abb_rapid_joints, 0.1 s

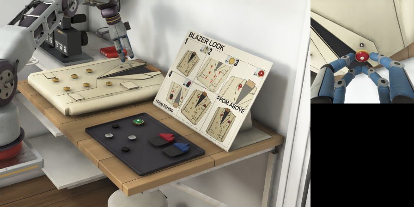R joints -37 66 40 -20 68 -16, 975 426 94, 29 -18 -94, 50 87 -1, 32, tips 18 -23 146, 18 25 146, -18 4 147, -18 -8 146. Torso joints 399. Camera -33 -1248 744, 52 75 -40, 83 -56 3
MoveAbsJ [-37.3,65.7,40.4,-20.0,67.6,-16.0], vmax, fine, tool0;
g_MoveTo 31.5;
Set_thumb [18.3,-23.0,146.2];
Set_index [18.4,24.5,145.9];
Set_middle [-18.4,3.9,146.6];
Set_ring [-18.4,-7.7,146.5];
Set_torso [398.8];

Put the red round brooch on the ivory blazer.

MoveAbsJ [-37.4,65.7,41.3,-20.1,66.8,-15.6], vmax, fine, tool0;
g_MoveTo 16.3;
Set_thumb [18.3,-17.8,144.5];
Set_index [18.4,16.4,143.8];
Set_middle [-18.4,-5.2,142.5];
Set_ring [-18.4,1.4,142.4];
